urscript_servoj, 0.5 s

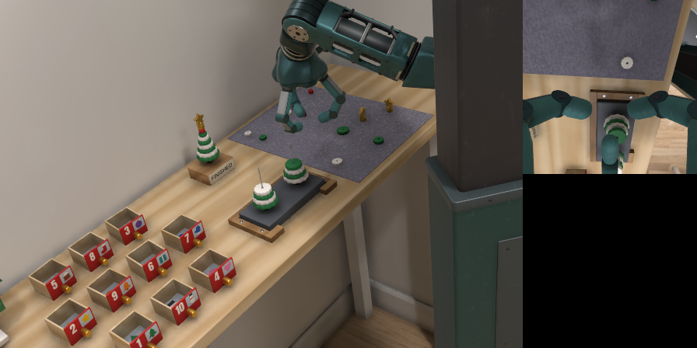R joints -63 -7 123 -29 -88 -138, 260 234 958, 0 0 -100, -97 -24 0, 41, tips 0 -29 137, 25 14 137, -25 14 137. Torso joints 813. Base. Camera -827 353 1592, 83 -1 -55, -13 -98 -17
servoj([-1.0942, -0.1186, 2.1521, -0.5015, -1.5334, -2.4057])
rq_move(185)
set_thumb([0.000, -0.029, 0.137])
set_index([0.025, 0.014, 0.137])
set_middle([-0.025, 0.014, 0.137])
set_torso([0.813])
set_base([0.000, 0.000, 0.0000])

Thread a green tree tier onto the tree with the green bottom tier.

servoj([-0.7167, -0.1136, 1.9434, -0.4293, -1.2738, -2.4685])
set_middle([-0.024, 0.014, 0.137])
set_base([0.000, 0.000, 0.0001])
